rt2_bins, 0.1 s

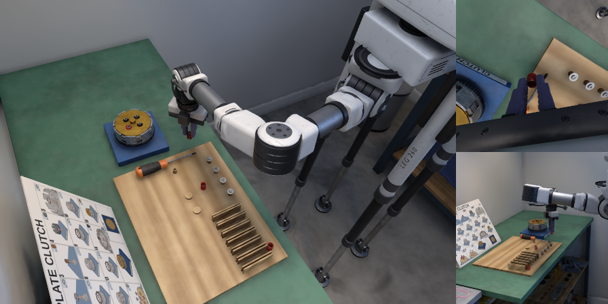R 623 -274 88, -1 0 -100, -67 74 0, 16. Base. Camera 932 410 933, -35 -52 -78, -87 49 7

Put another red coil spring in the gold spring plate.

0 139 118 138 128 128 128 254 128 128 128
